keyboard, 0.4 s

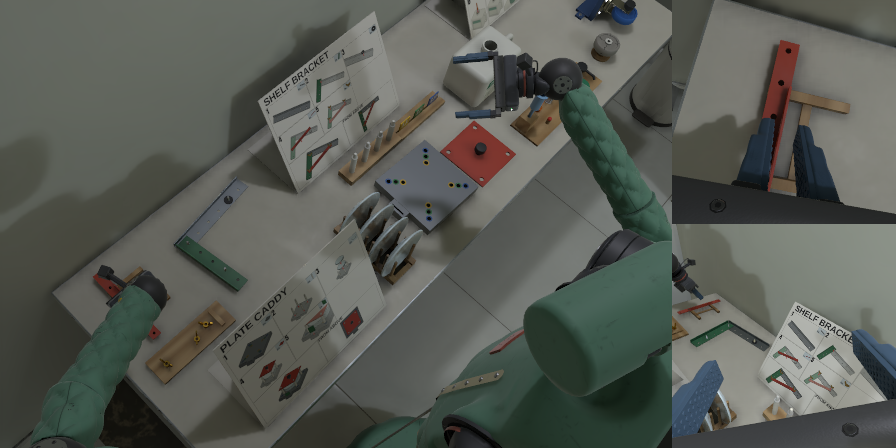R 384 1200 940, -96 29 5, -6 -35 93, 110. L -337 1571 581, -38 86 35, 67 0 74, 18. Base. Camera 1649, 9 89 44, 100 -10 0

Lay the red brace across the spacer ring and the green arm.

R> f1 w2 L> a1 f4 w1 B 0 0 0.1
